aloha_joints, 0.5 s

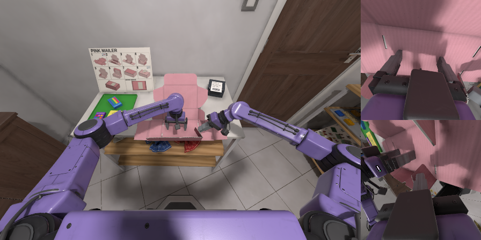R joints 70 58 97 104 -48 -63 48, 487 -112 66, 0 71 -71, 0 -71 -71, 0. L joints 75 17 95 78 -71 -105 90, 532 22 15, 0 0 -100, -8 -100 0, 94. Torso joints 701. Base. Head 0 52. Camera 122 -1 611, 62 0 -79, 0 -100 0
[1.311, 0.292, 1.650, 1.363, -1.236, -1.839, 1.572, 1.00, 1.227, 1.019, 1.688, 1.823, -0.843, -1.092, 0.845, 0.00, 0.701, 0.000, 0.000, 0.000, -0.001, 0.909]

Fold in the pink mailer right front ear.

[1.294, 0.289, 1.646, 1.349, -1.249, -1.825, 1.557, 1.00, 1.208, 1.021, 1.714, 1.817, -0.842, -1.106, 0.846, 0.00, 0.700, 0.000, 0.000, 0.000, -0.001, 0.909]
